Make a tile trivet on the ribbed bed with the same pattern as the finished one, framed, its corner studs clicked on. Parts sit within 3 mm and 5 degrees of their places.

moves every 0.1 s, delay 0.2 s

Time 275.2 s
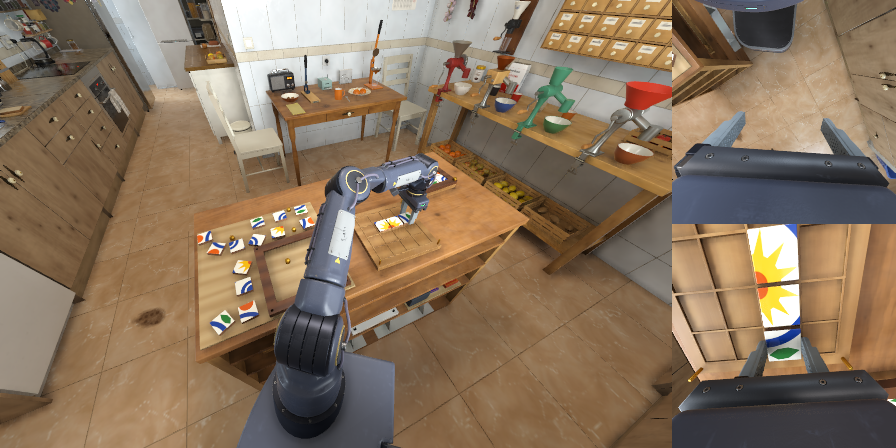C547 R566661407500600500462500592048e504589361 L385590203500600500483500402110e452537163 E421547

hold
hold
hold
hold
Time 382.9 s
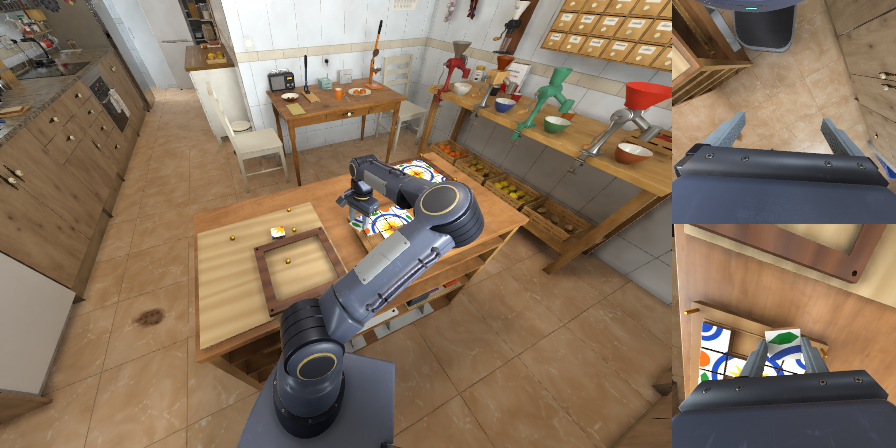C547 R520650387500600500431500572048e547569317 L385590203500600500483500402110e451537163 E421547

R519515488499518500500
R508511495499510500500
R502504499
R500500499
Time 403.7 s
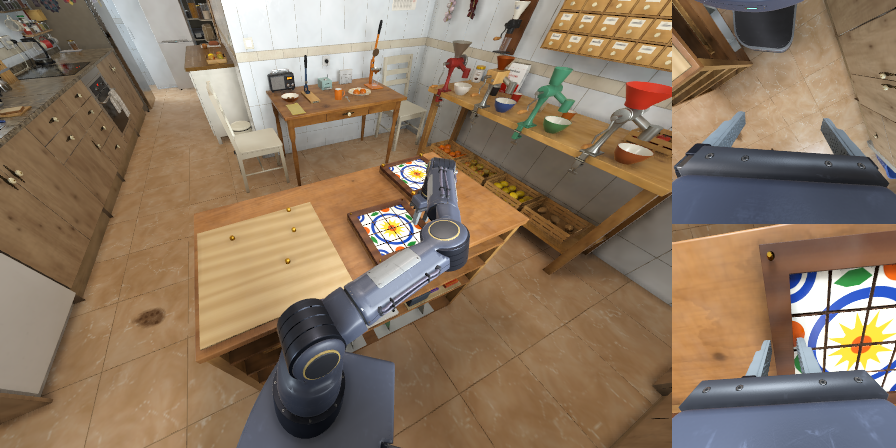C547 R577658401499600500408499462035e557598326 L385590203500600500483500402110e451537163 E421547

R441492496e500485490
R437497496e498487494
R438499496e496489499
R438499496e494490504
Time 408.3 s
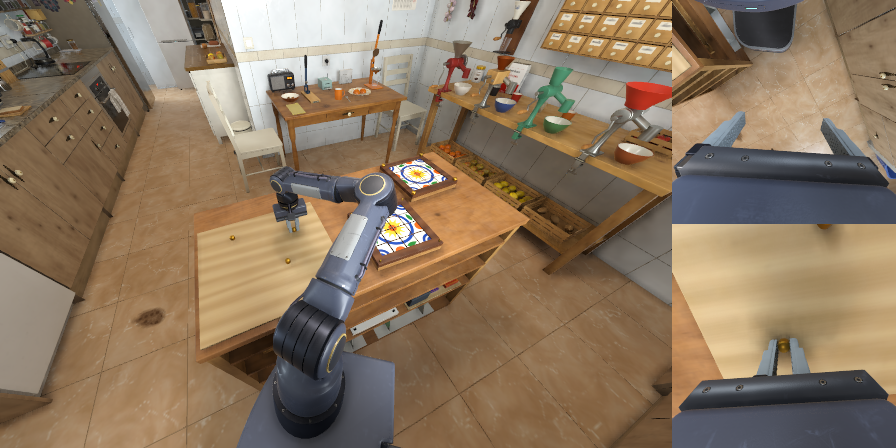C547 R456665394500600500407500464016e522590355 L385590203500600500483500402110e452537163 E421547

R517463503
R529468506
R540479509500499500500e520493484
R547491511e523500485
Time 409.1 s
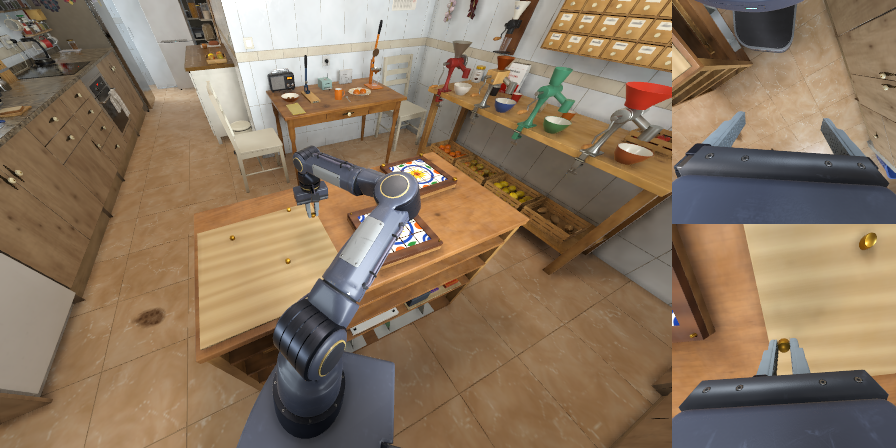C547 R478650400499600500407500463016e533583345 L385590203500600500483500402110e452537163 E421547

R550499511500499499500
R547501511
R538505509
R528509506
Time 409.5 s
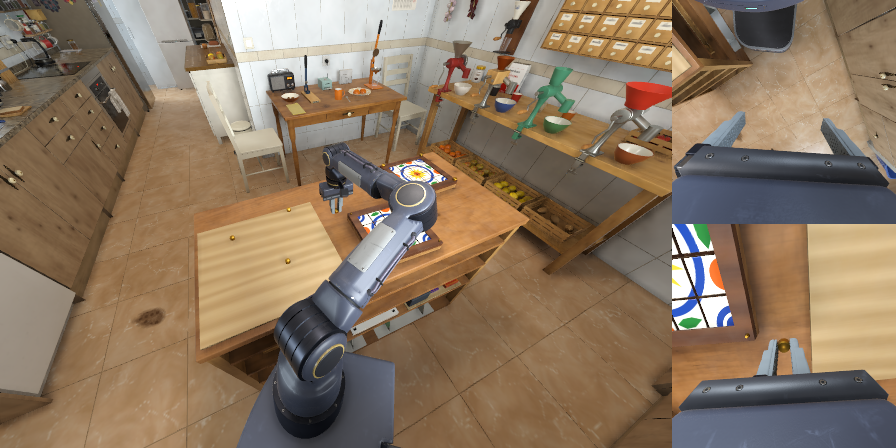C547 R499650406500600500408499461016e540585340 L385590203500600500483500402110e452537163 E421547

R514507502
R504502500
hold
hold
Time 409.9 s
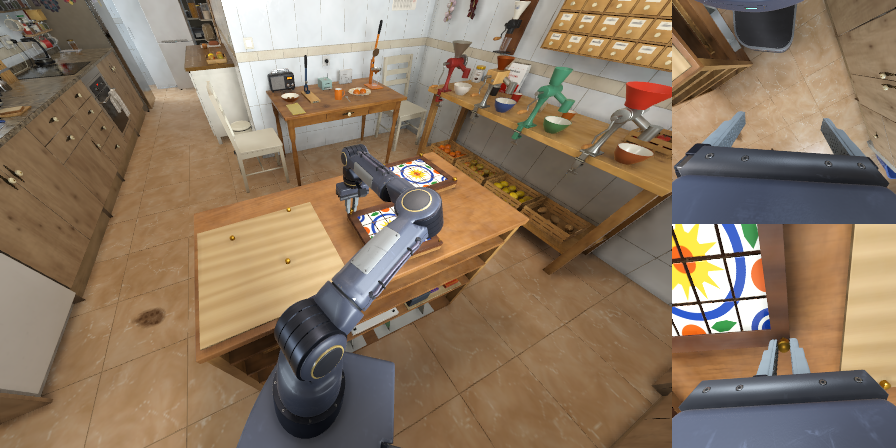C547 R511653409500600500408500461016e543588338 L385590203500600500483500402110e451537163 E421547

R500499499
hold
R500499499
R499499499
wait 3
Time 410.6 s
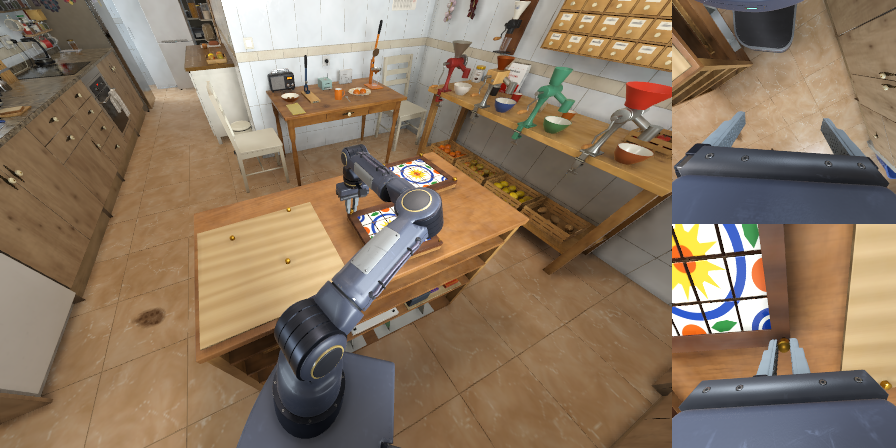C547 R511653409500600500408500461016e543588338 L385590203500600500483500402110e452537163 E421547

R500501499501499500500
R500503499
R501504499
R501503499
R500504499
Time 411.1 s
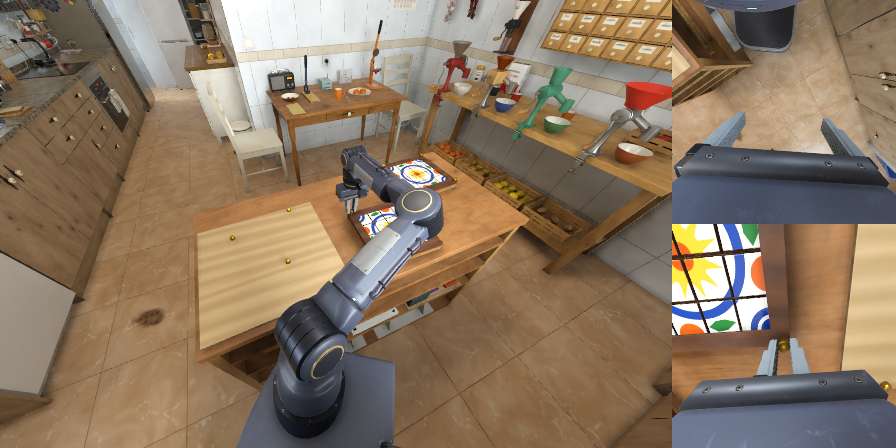C547 R511654409500600501408500460016e544588338 L385590203500600500483500402110e452537163 E421547

R500505499
hold
hold
hold
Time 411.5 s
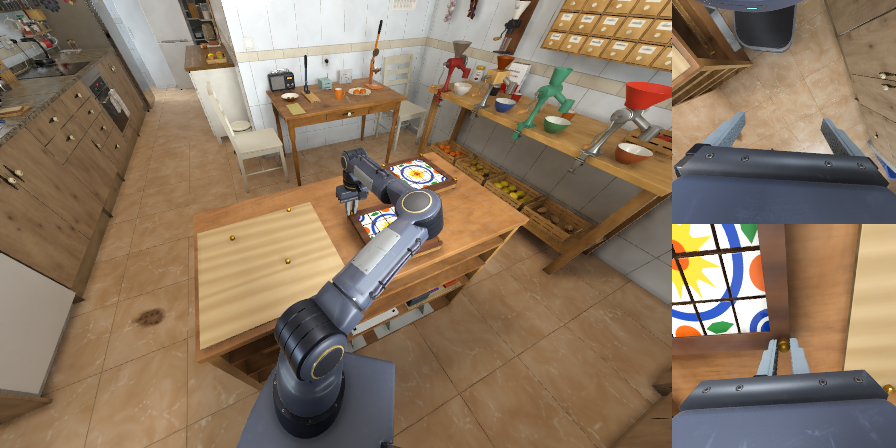C547 R511657409500600500408500460016e544589338 L385590203500600500483500402110e452537163 E421547

R500499499500500500510
R500499499500500500506
hold
hold
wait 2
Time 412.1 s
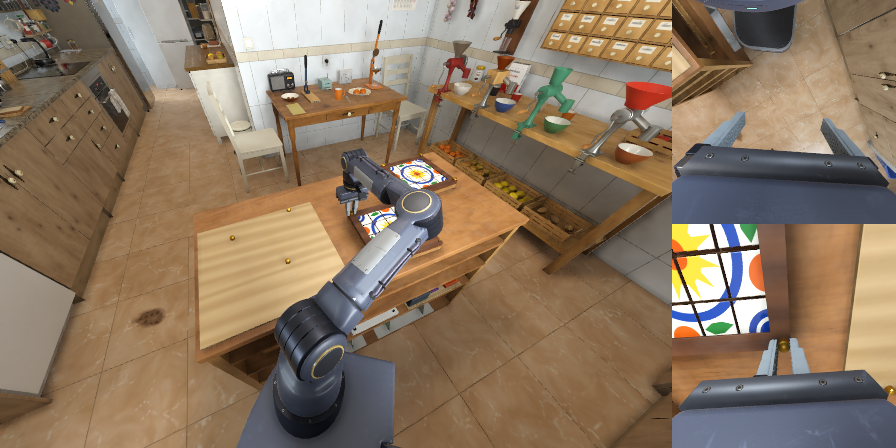C547 R511657409500600500408500460019e544589338 L385590203500600500483500402110e452537163 E421547

R500495498
R501488498
R501486498500500500477e500497498
hold
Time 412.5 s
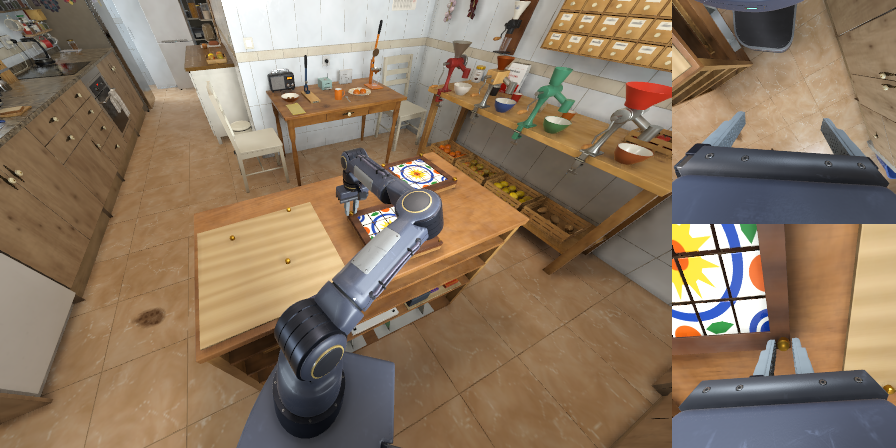C547 R511656409500600500408500460022e544589338 L385590203500600500482500402110e452537163 E421547

R500498499
hold
hold
hold
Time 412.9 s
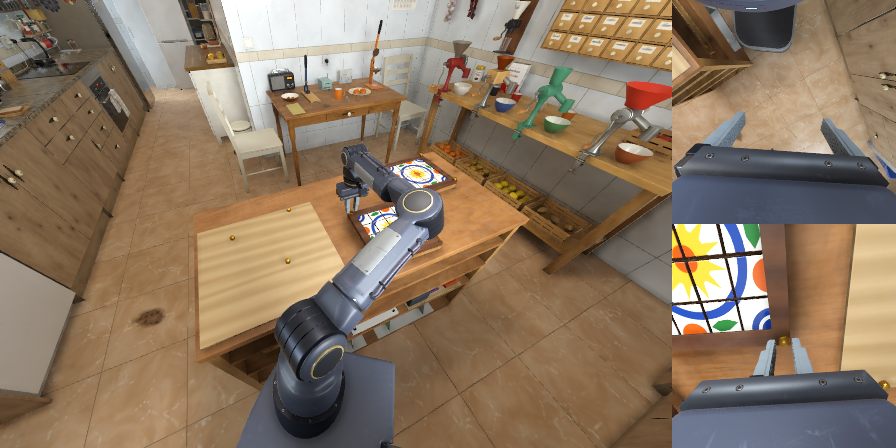C547 R511653409500600500408500460017e544588338 L385590203500600500483500402110e452537163 E421547

hold
hold
R500501499
R500505499
R500508499
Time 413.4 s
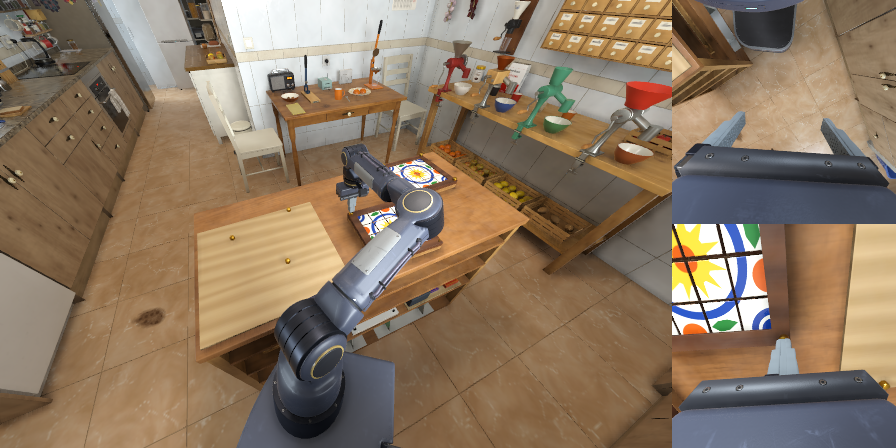C547 R511653409500600500408500460000e544588338 L385590203500600500483500402110e452537163 E421547

R500508499
R500510499
R500513499
R500514499
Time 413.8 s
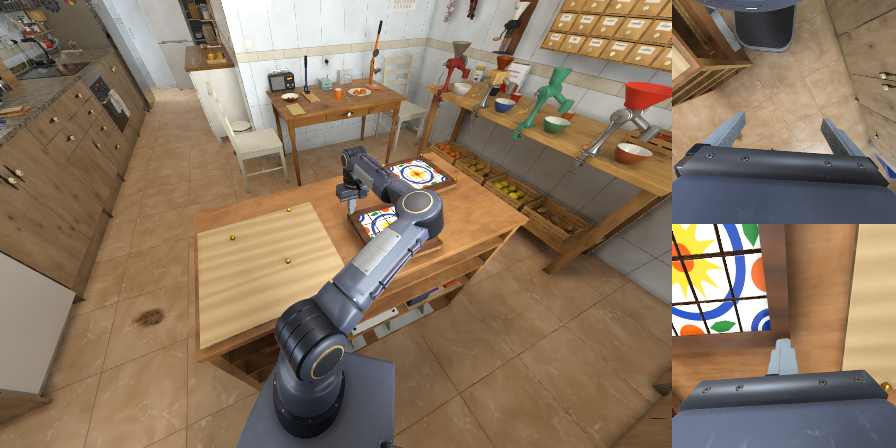C547 R511654410500600501408501460000e544589339 L385590204500600500483500402110e452537164 E421547

hold
hold
R500505499
R500497499499500501525
R500496499
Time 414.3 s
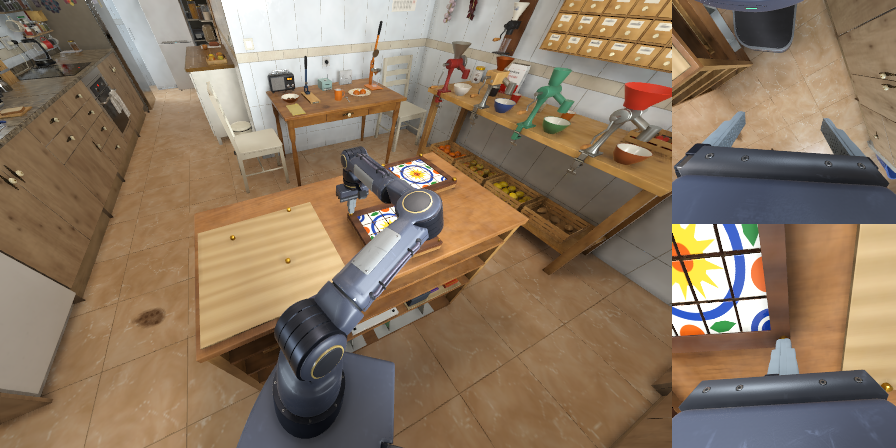C547 R511655410500600501408501460000e544589339 L385591204500600500483500402110e452537164 E421547

R500496498
hold
R500498499
hold
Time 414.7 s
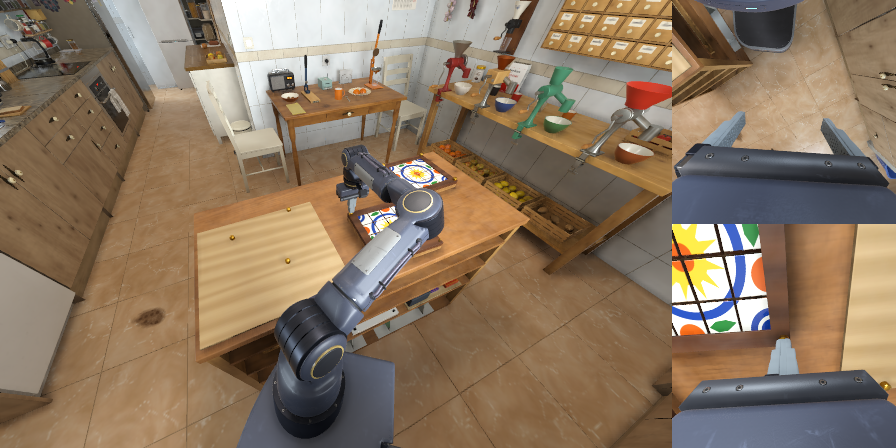C547 R511654409500600500408500460000e544588338 L385590203500600500483500402110e452537163 E421547

hold
hold
R500500499
R500506499
R500511500500500500475
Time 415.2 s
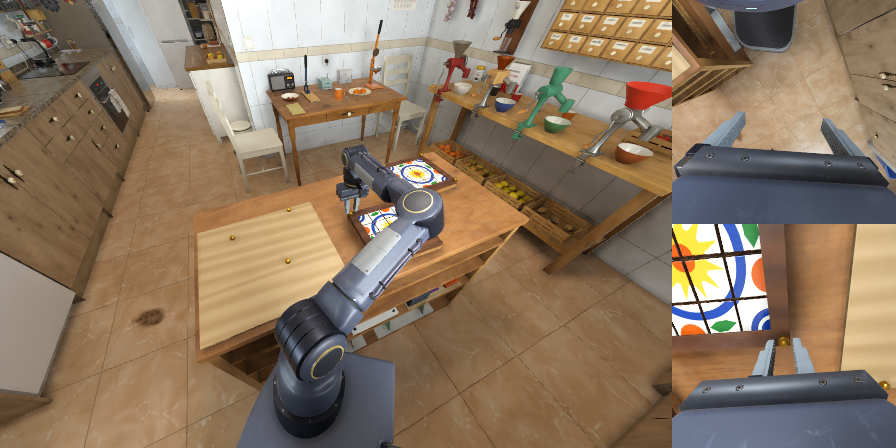C547 R511653409500600500408500460025e544588338 L385590203500600500483500402110e452537163 E421547

R500509500
hold
hold
hold
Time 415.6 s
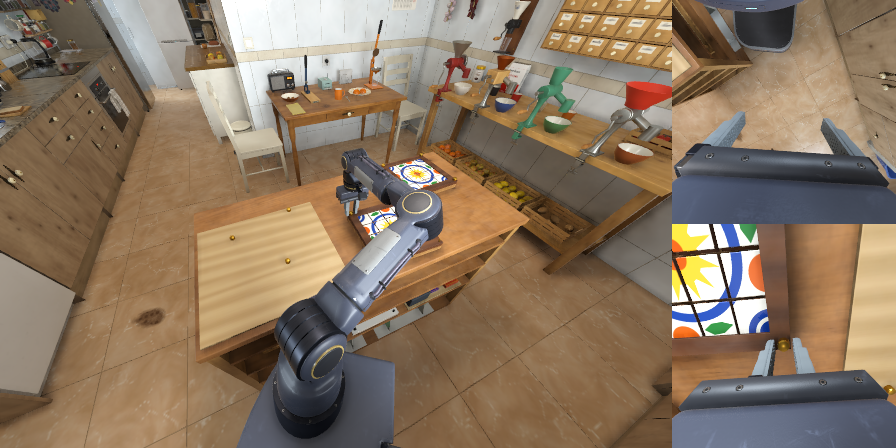C547 R511657409500600500408500460025e544590338 L385590203500600500483500402110e451537163 E421547

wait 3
R500498499
R500497499
hold
hold
R500497499500500500511
hold
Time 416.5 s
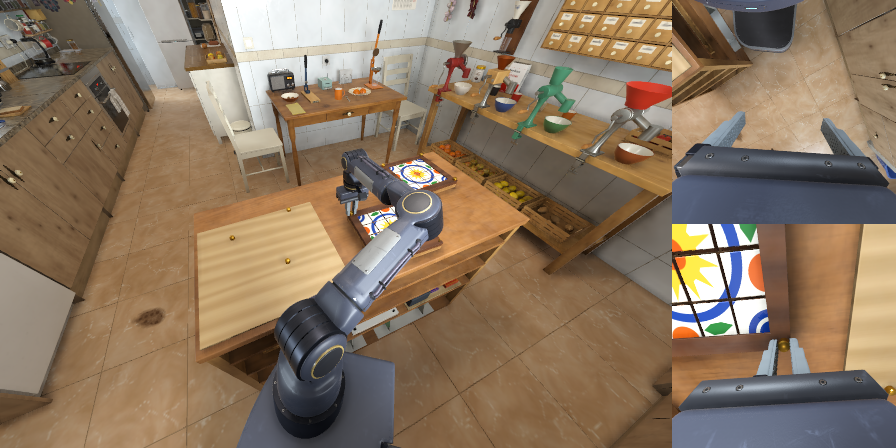C547 R511657409500600500408500460016e544589338 L385590203500600500483500402110e452537163 E421547

hold
hold
hold
hold
hold
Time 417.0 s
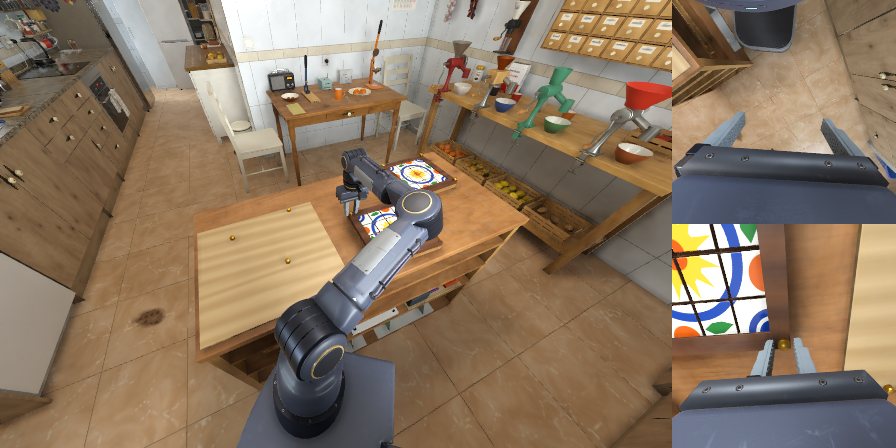C547 R511657409500600500408500460027e544589338 L385590203500600500483500402110e452537163 E421547

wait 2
R493488500
R484478502
R468482505502501500500
R455493508504502501500e484499515
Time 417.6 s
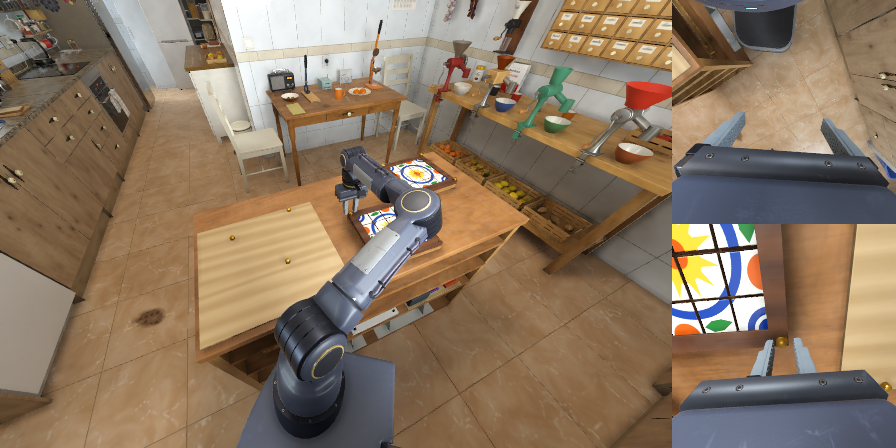C547 R509653409500600500408500460027e543589339 L385590203500600500483500402110e451537163 E421547

R448498510506502502500e483503517
R446499511507502503500
R448499510507503503500
R447498510507503503500
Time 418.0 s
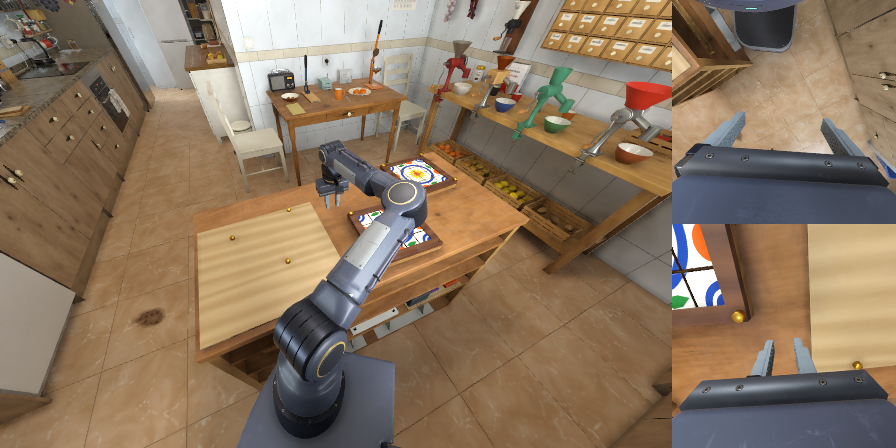C547 R490651413498600506407500463027e536587344 L385590203500600500483500402110e452537163 E421547

R447498511507503503500
R447499511508503503500
R448502510508503502500e473506517
R450505510507503502500
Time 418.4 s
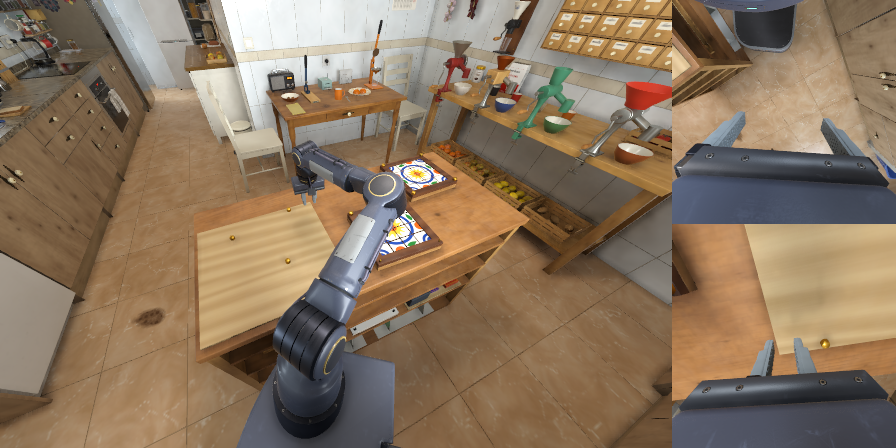C547 R467650418494598516406500467027e526587351 L385590203500600500483500402110e452537163 E421547

R461511508506503502500
R475515505505502502500
R489510501503501501500
hold
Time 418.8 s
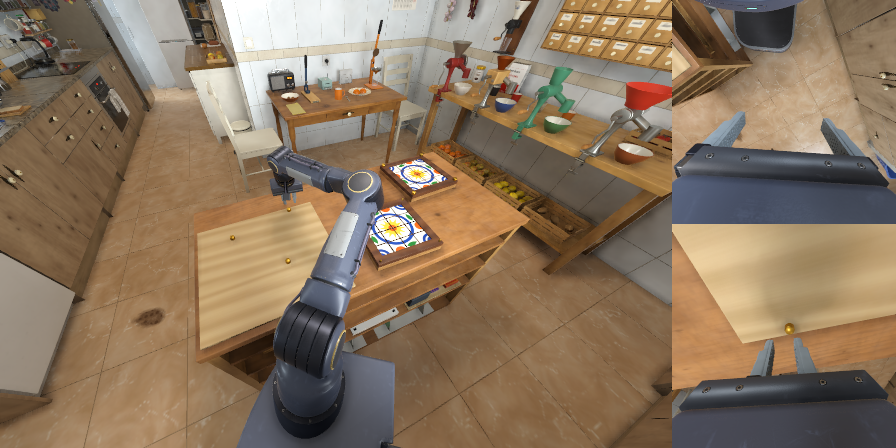C547 R448654421493596526404500471027e515590358 L385590203500600500483500402110e452537163 E421547

R501499499
hold
R501501499
R501510499
R501518499
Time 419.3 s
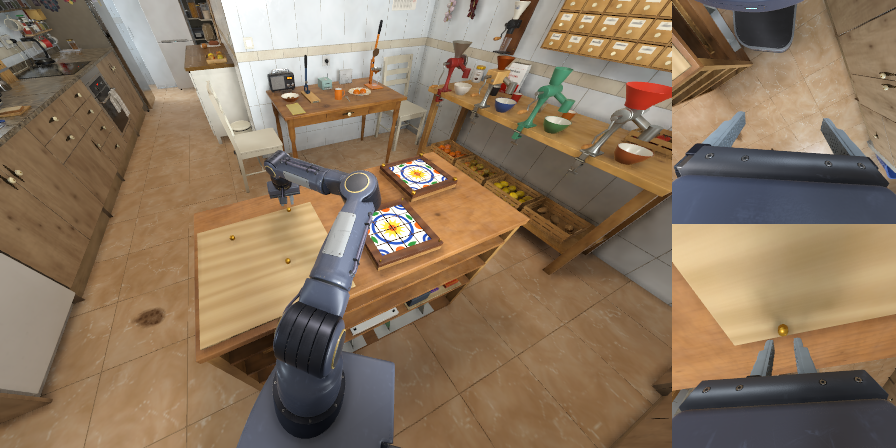C547 R446656422492596528404500472027e513591359 L385590203500600500483500402110e452537163 E421547

R501519499
R501514498
R501507498
hold
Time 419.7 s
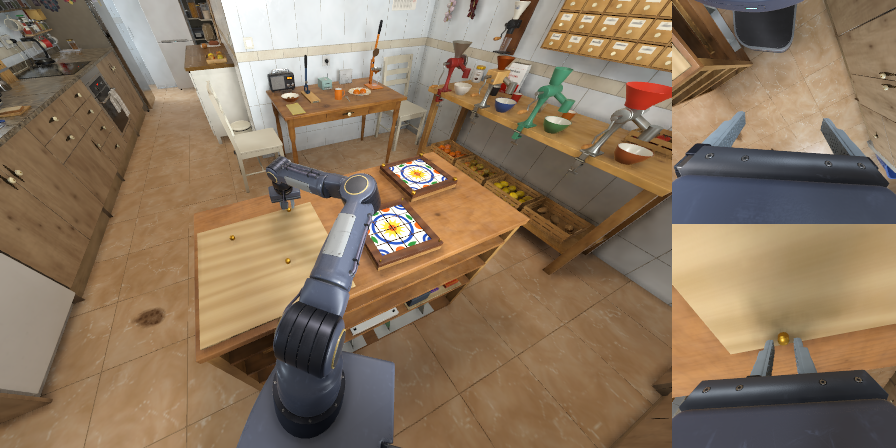C547 R446663422492596528404500472027e513594360 L385590203500600500483500402110e452537163 E421547

hold
R501499499500500501472
hold
hold
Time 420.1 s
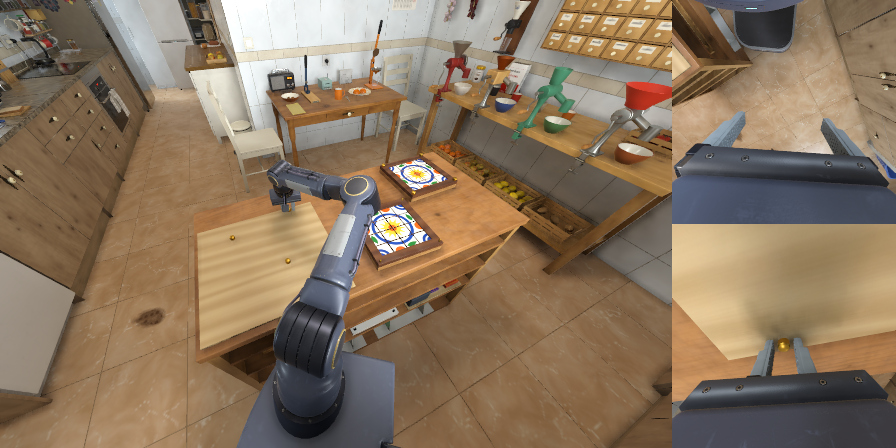C547 R446665422492596528404500472027e513595360 L385590203500600500483500402110e452537163 E421547

R500498499
hold
hold
hold
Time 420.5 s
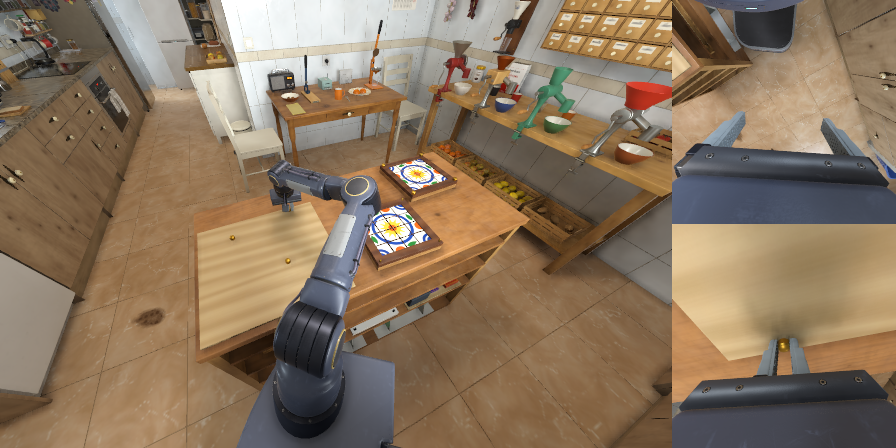C547 R446665422491596527404500472016e514595360 L385590203500600500483500402110e452537163 E421547

hold
R502482499
R506466499
R521459500501502500500
R537463502500503500500
R552477503500504500500e528488482
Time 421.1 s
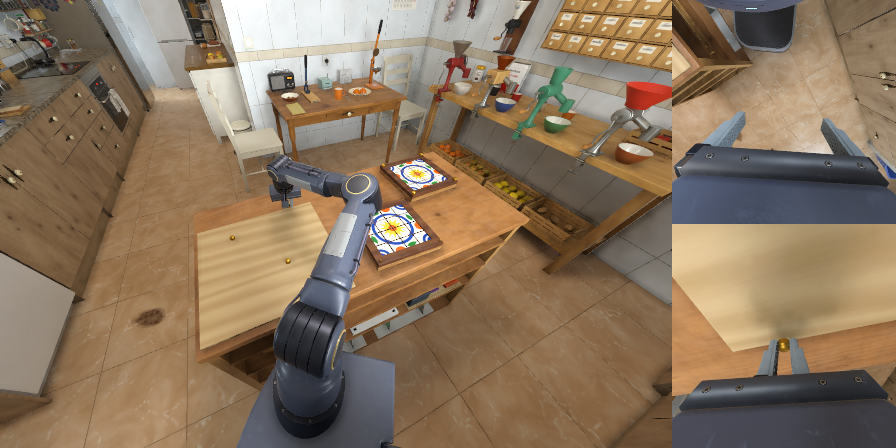C547 R447658422491596528404500472016e514592359 L385590203500600500483500402110e452537163 E421547

R560491503500505500500e533496481
R563498503500505500500
R562499503500505500500
R562499503500506500500
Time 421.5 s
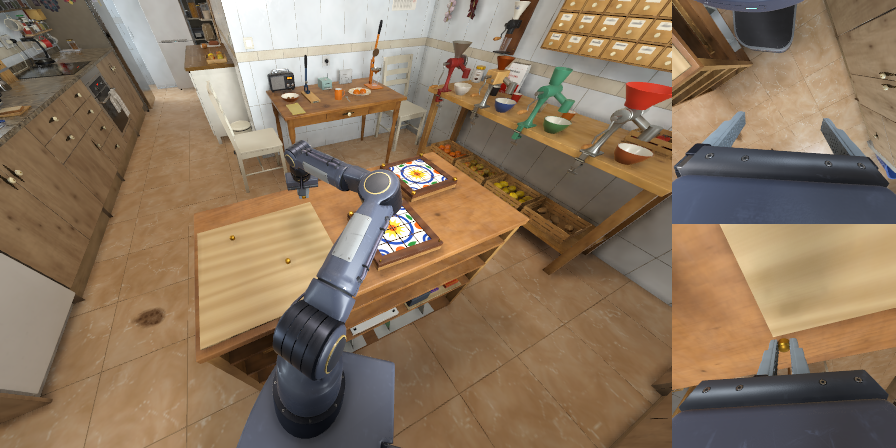C547 R467648424493596528403500478016e526586351 L385590203500600500483500402110e452537163 E421547

R563499503500506500500
R561499503500505499500
R562499503500506499500e520507485
R563499503500506500500
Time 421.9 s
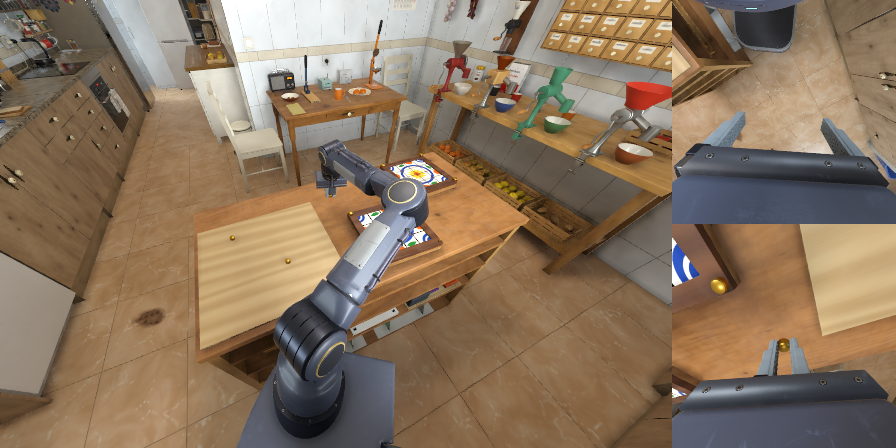C547 R493648426495596529401499485016e537586343 L385590203500600500483500402110e452537163 E421547

R562500504500505500500
R562499503500505500500
R561499503501506499500
R561499503501506499500
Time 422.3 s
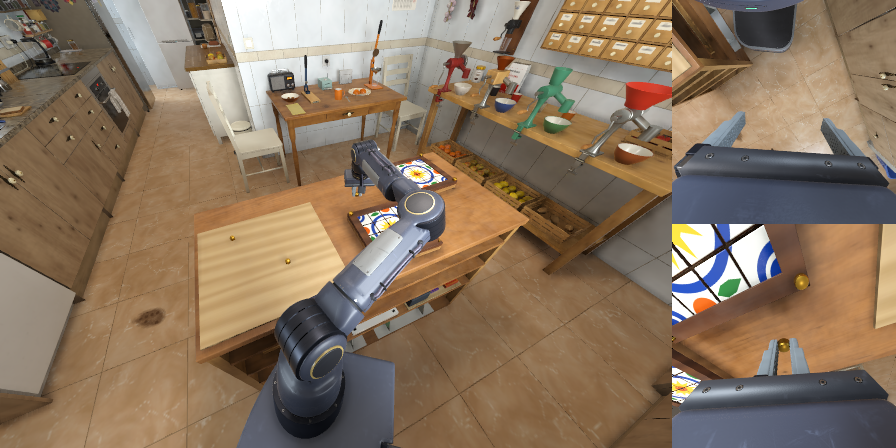C547 R520648428498596529400499493016e545589337 L385591203500600500483500402110e451537163 E421547

R561499503500505500500
R560500503500505500500
R557502503500506499500
R541508502500505499500
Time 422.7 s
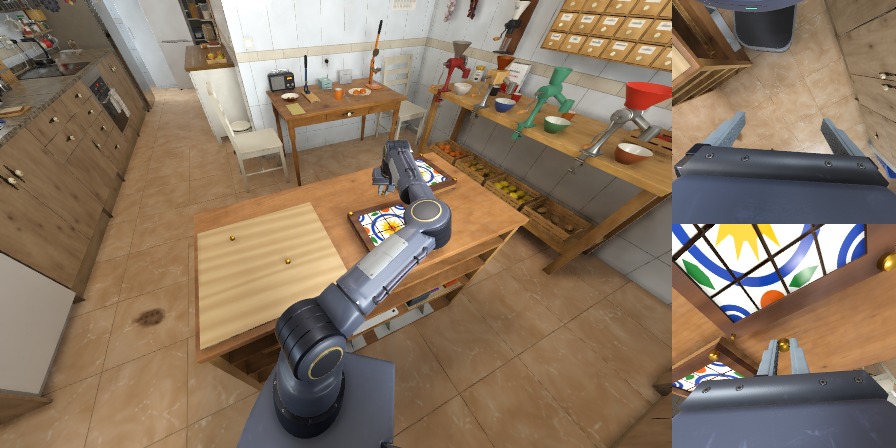C547 R547648431500596529400499502016e548593335 L385591203500600500483500402110e451537163 E421547

R526514501500504499500
R510511501
R502503500
hold
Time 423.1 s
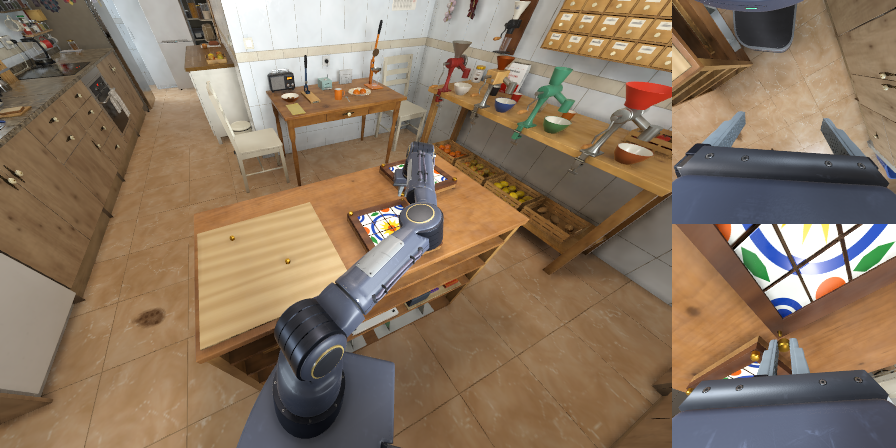C547 R566652432502596528400500509016e547599339 L385591203500600500483500402110e451537163 E421547

hold
R500499499
hold
R499500499
R499502499
R500503499
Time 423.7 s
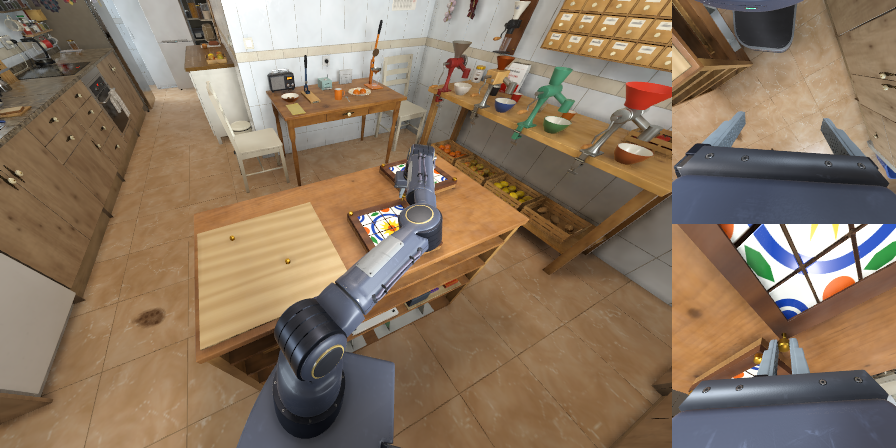C547 R566653432503596529400500509016e547600339 L385591203500600500483500402110e451537163 E421547

R500503499
R499504499
R499505499
R500504499
